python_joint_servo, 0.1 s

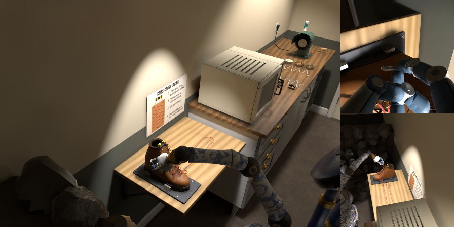R joints 2 32 45 58 -54 70 81, 692 149 977, 65 -15 -75, 52 -62 58, 16, tips 0 28 101, 8 4 146, -9 5 146. Torso joints 257. Base. Camera 121 1125 2038, 38 -75 -54, -87 -48 5
arm.servo_j([0.037, 0.559, 0.781, 1.007, -0.941, 1.223, 1.408])
arm.gripper.move(0.016)
arm.move_thumb(0.000, 0.028, 0.101)
arm.move_index(0.008, 0.004, 0.146)
arm.move_middle(-0.009, 0.005, 0.146)
torso.move(0.257)
base.move(0.000, 0.000, 0.000)

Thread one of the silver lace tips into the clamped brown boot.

arm.servo_j([0.072, 0.572, 0.833, 0.981, -0.915, 1.263, 1.031])
arm.gripper.move(0.001)
arm.move_index(0.004, 0.003, 0.144)
arm.move_middle(-0.005, 0.006, 0.144)
